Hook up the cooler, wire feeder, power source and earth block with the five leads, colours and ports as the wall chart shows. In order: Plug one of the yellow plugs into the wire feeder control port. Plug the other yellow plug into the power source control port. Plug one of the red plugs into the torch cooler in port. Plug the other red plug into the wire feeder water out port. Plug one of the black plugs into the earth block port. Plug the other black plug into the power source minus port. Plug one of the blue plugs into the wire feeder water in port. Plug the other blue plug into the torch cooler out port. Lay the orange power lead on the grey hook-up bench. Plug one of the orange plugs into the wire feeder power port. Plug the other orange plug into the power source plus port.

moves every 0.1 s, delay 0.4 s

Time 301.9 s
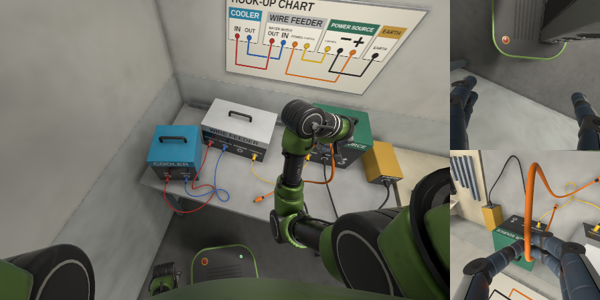C557 R587619332544588516410543509000t500494642i512508644m488510646e551650279 L445764228500600499511499401126t500575645i512426647m488426647e456641195 E493557

hold
hold
R499499500
hold
hold
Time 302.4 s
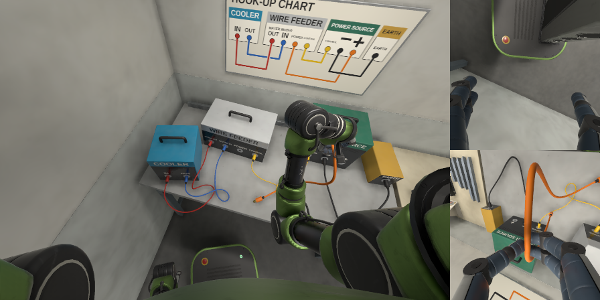C557 R588619332544589516410543509000t500494642i512508644m488510646e552650279 L445764228500600499511498401126t500575645i512426647m488426647e456641195 E493557

hold
hold
hold
hold
hold
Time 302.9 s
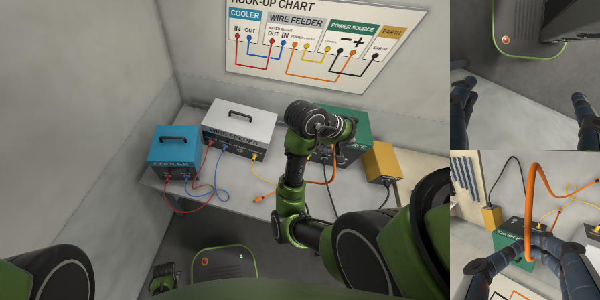C557 R588619332544589516410543509000t500494642i512508644m488510646e552650279 L445764228500600499511498401126t500575645i512426647m488426647e456641195 E493557

hold
hold
hold
hold
hold
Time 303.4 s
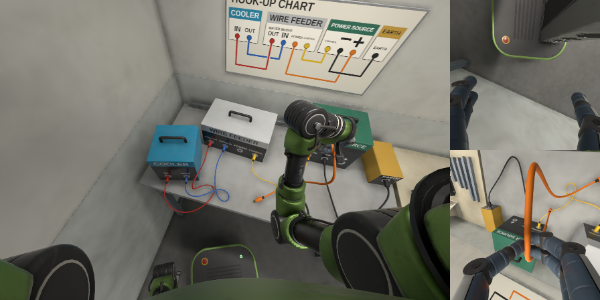C557 R588619332544589516410543509000t500494642i512508644m488510646e552650279 L445764228500600499511498401126t500575645i512426647m488426647e456641195 E493557

hold
hold
hold
hold
hold
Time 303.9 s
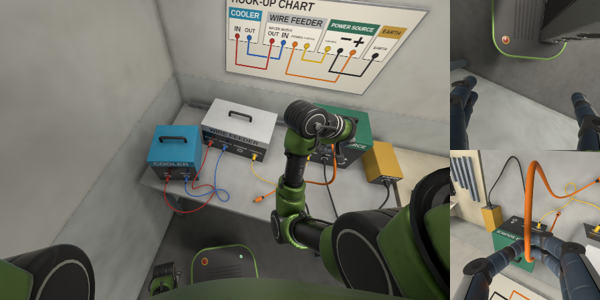C557 R588619332544589516410543509000t500494642i512508644m488510646e552650279 L445764228500600499511498401126t500575645i512426647m488426647e456641195 E493557

hold
hold
hold
hold
hold
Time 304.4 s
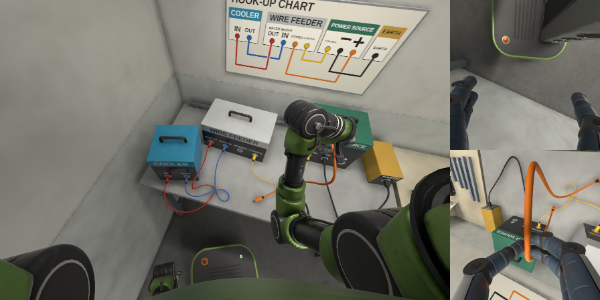C557 R588619332544589516410543509000t500494642i512508644m488510646e552650279 L445764228500600499511498401126t500575645i512426647m488426647e456641195 E493557

hold
hold
hold
hold
hold
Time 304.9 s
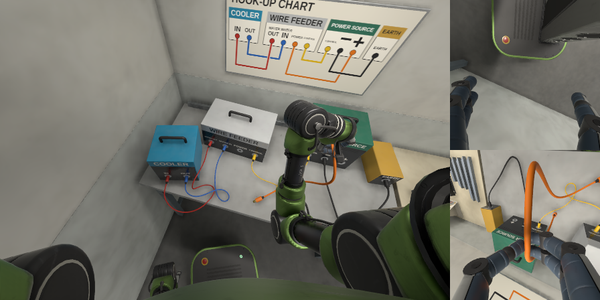C557 R588619332544589516410543509000t500494642i512508644m488510646e552650279 L445764228500600499511498401126t500575645i512426647m488426647e456641195 E493557

hold
hold
hold
hold
hold
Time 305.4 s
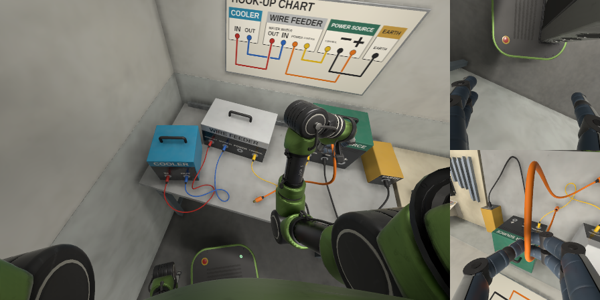C557 R588619332544589516410543509000t500494642i512508644m488510646e552650279 L445764228500600499511498401126t500575645i512426647m488426647e456641195 E493557

hold
hold
hold
hold
hold
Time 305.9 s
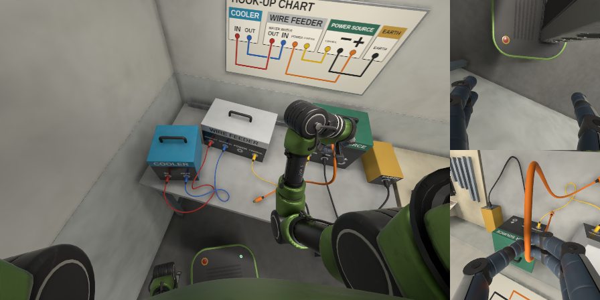C557 R588619332544589516410543509000t500494642i512508644m488510646e552650279 L445764228500600499511498401126t500575645i512426647m488426647e456641195 E493557

hold
hold
hold
hold
hold
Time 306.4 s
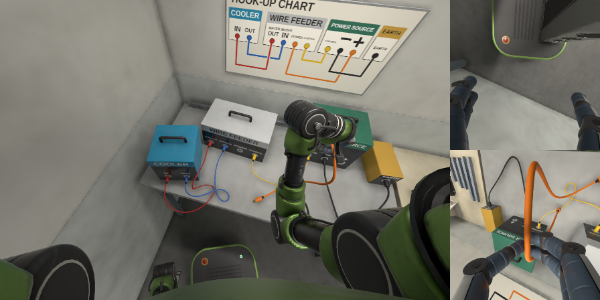C557 R588619332544589516410543509000t500494642i512508644m488510646e552650279 L445764228500600499511498401126t500575645i512426647m488426647e456641195 E493557

hold
hold
hold
hold
hold
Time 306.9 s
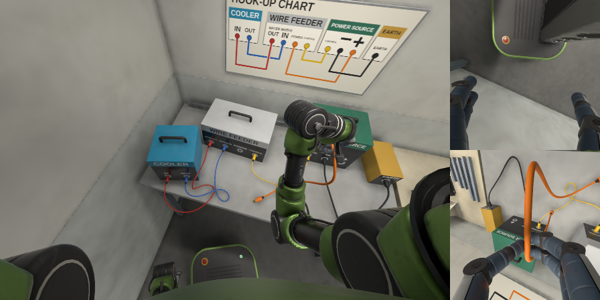C557 R588619332544589516410543509000t500494642i512508644m488510646e552650279 L445764228500600499511498401126t500575645i512426647m488426647e456641195 E493557

hold
hold
hold
hold
hold
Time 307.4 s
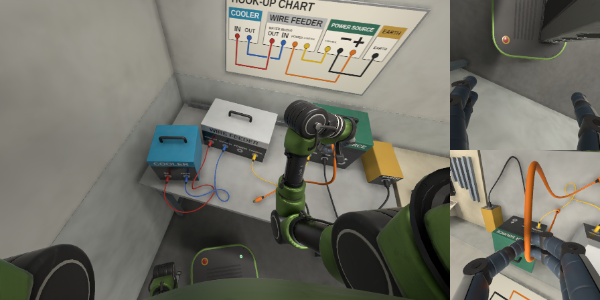C557 R588619332544589516410543509000t500494642i512508644m488510646e552650279 L445764228500600499511498401126t500575645i512426647m488426647e456641195 E493557

hold
hold
hold
hold
hold
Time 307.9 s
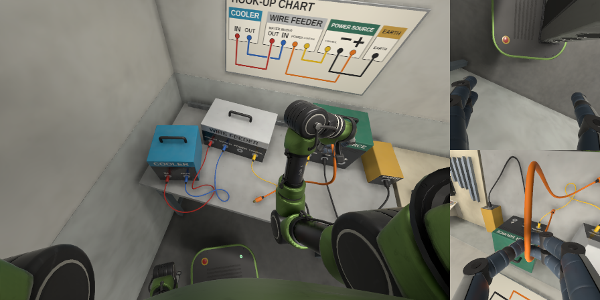C557 R588619332544589516410543509000t500494642i512508644m488510646e552650279 L445764228500600499511498401126t500575645i512426647m488426647e456641195 E493557

hold
hold
hold
hold
hold
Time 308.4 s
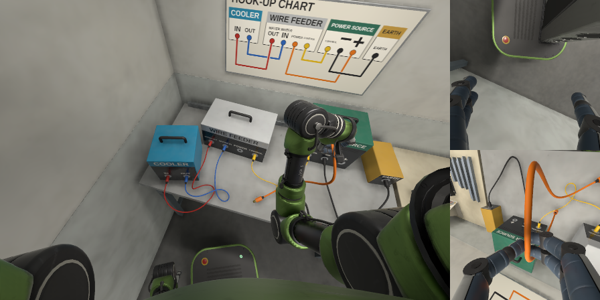C557 R588619332544589516410543509000t500494642i512508644m488510646e552650279 L445764228500600499511498401126t500575645i512426647m488426647e456641195 E493557

hold
hold
hold
hold
hold
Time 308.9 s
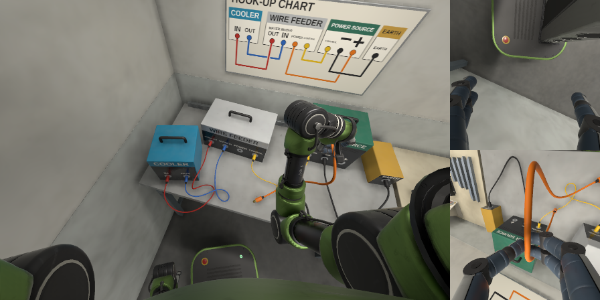C557 R588619332544589516410543509000t500494642i512508644m488510646e552650279 L445764228500600499511498401126t500575645i512426647m488426647e456641195 E493557

hold
hold
hold
hold
hold
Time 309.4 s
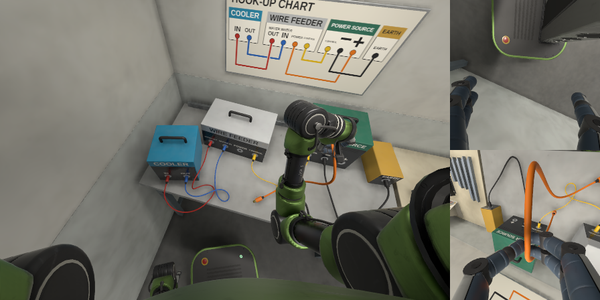C557 R588619332544589516410543509000t500494642i512508644m488510646e552650279 L445764228500600499511498401126t500575645i512426647m488426647e456641195 E493557

hold
hold
hold
hold
hold
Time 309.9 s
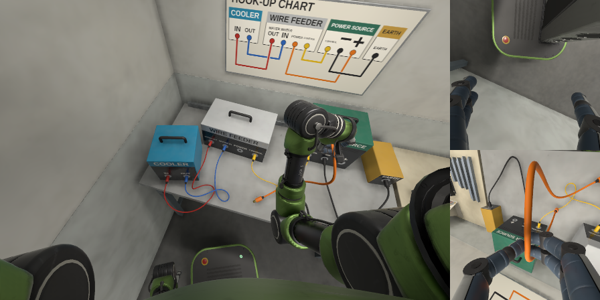C557 R588619332544589516410543509000t500494642i512508644m488510646e552650279 L445764228500600499511498401126t500575645i512426647m488426647e456641195 E493557

hold
hold
hold
hold
hold
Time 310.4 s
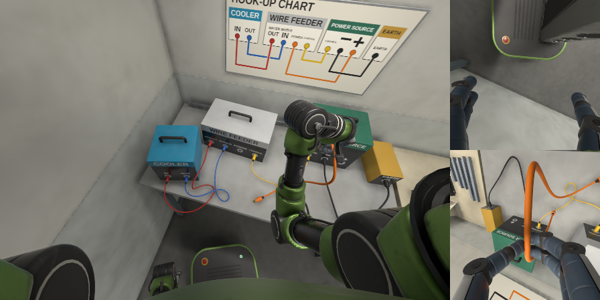C557 R588619332544589516410543509000t500494642i512508644m488510646e552650279 L445764228500600499511498401126t500575645i512426647m488426647e456641195 E493557

hold
hold
hold
hold
hold
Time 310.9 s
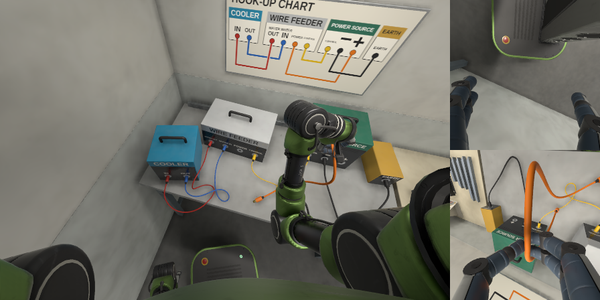C557 R588619332544589516410543509000t500494642i512508644m488510646e552650279 L445764228500600499511498401126t500575645i512426647m488426647e456641195 E493557

hold
hold
hold
hold
hold
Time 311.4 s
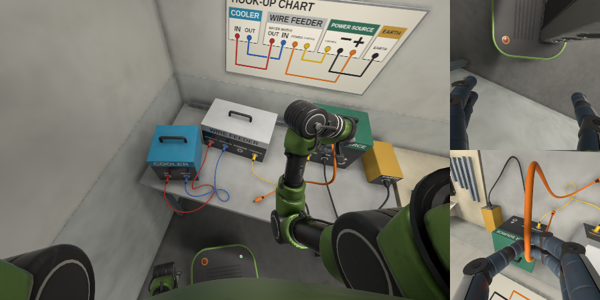C557 R588619332544589516410543509000t500494642i512508644m488510646e552650279 L445764228500600499511498401126t500575645i512426647m488426647e456641195 E493557

hold
hold
R506501498500501501500
R513502496500501502500
R521504493500501503500
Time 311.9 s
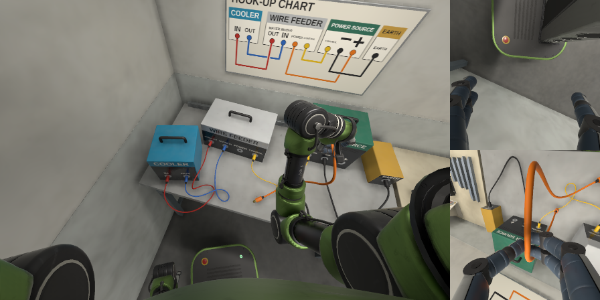C557 R588619332544589516410543509000t500494642i512508644m488510646e552650279 L445764228500600499511498401126t500575645i512426647m488426647e456641195 E493557

R527506491500501504500
R533510489500502505500
R538513488500503506500
R542518488500503506500
R544523488500504507500
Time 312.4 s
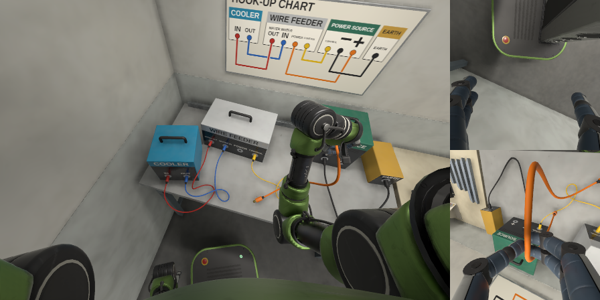C557 R593620331542590515409541509000t500494642i512508644m488510646e553650279 L445764228500600499511498401126t500575645i512426647m488426647e456641195 E493557

R543528488500504507500
R541532488500504507500
R538536489499503507500
R536538490499503507500
R534540492500503507500
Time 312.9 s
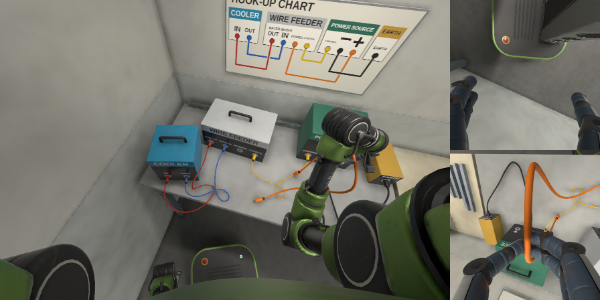C557 R609628326533593513406532513000t500494642i512508644m488510646e559651274 L445764228500600499511499401126t500575645i512426647m488426647e456641195 E493557

R532542492500503507500
R531543493500503507500
R531543492499504507500
R531543493499504507500
R531543492499504507500
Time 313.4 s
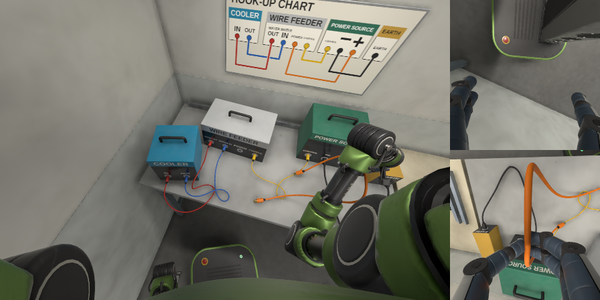C557 R626646322522597510404520518000t500494642i512508644m488510646e562653266 L445764228500600499511499401126t500575645i512426647m488426647e456641195 E493557

R531542492500503507500
R532542492500503507500
R532542491500503507500
R532542491499503506500
R532541491500503505500
